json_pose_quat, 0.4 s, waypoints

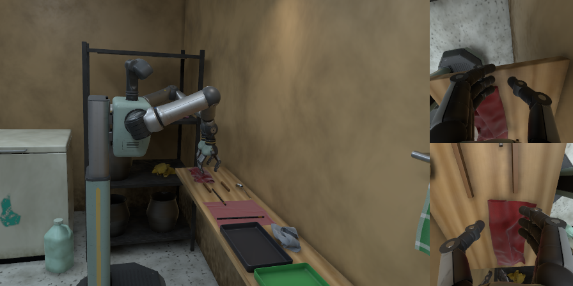R 478 -15 74, 0 1 -100, -100 2 0, 61, tips 0 -40 145, 23 39 147, 0 39 147, -23 39 147. L 529 255 34, 1 -1 -100, 97 -23 1, 22, tips 0 20 145, 23 -19 147, 0 -19 146, -23 -19 147. Base. Camera -91 -1903 691, 29 93 -23, 96 -29 6
{"right": {"position": [0.478, -0.015, 0.074], "rotation": [0.004, -0.701, 0.713, 0.002], "gripper": 0.061, "thumb": [0.000, -0.040, 0.145], "index": [0.023, 0.039, 0.147], "middle": [0.000, 0.039, 0.147], "ring": [-0.023, 0.039, 0.147]}, "left": {"position": [0.529, 0.255, 0.034], "rotation": [0.006, 0.785, 0.620, 0.000], "gripper": 0.022, "thumb": [0.000, 0.020, 0.145], "index": [0.023, -0.019, 0.147], "middle": [0.000, -0.019, 0.146], "ring": [-0.023, -0.019, 0.147]}, "base": [0.000, 0.000, 0.000]}

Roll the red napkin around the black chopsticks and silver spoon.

{"right": {"position": [0.476, -0.015, 0.068], "rotation": [0.016, -0.701, 0.713, 0.001], "gripper": 0.049, "thumb": [0.000, -0.034, 0.145], "index": [0.023, 0.033, 0.147], "middle": [0.000, 0.033, 0.147], "ring": [-0.023, 0.033, 0.147]}, "left": {"position": [0.513, 0.225, 0.066], "rotation": [0.027, 0.756, 0.654, 0.007], "gripper": 0.029, "thumb": [0.000, 0.025, 0.145], "index": [0.023, -0.023, 0.147], "middle": [0.000, -0.023, 0.146], "ring": [-0.023, -0.023, 0.147]}}
